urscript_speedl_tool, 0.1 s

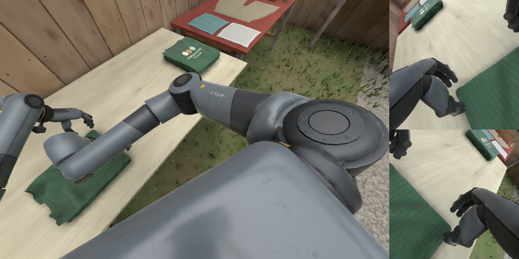R -324 553 203, -7 98 -17, 37 18 91, 46, tips 17 15 123, 26 78 125, 6 78 125, -15 79 121. L -505 551 310, -11 98 -16, -55 -20 -81, 47, tips 17 -15 124, 26 -79 124, 6 -78 125, -15 -78 121. Base. Camera 1450, 0 87 49, 100 0 0

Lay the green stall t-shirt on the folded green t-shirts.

speedl(in_tool([0.004, 0.011, 0.048, 0.03, 0.09, 0.31]), a=5) # right
rq_move(131) # right
set_thumb([0.000, 0.000, 0.000]) # right
set_index([0.000, 0.000, 0.000]) # right
set_middle([0.000, 0.000, 0.000]) # right
set_ring([0.000, 0.000, 0.000]) # right
speedl(in_tool([0.004, -0.033, 0.043, 0.00, 0.00, 0.00]), a=5) # left
rq_move(131) # left
set_thumb([0.000, 0.000, 0.000]) # left
set_index([0.000, 0.000, 0.000]) # left
set_middle([0.000, 0.000, 0.000]) # left
set_ring([0.000, 0.000, 0.000]) # left
set_base([0.000, 0.000, 0.00])
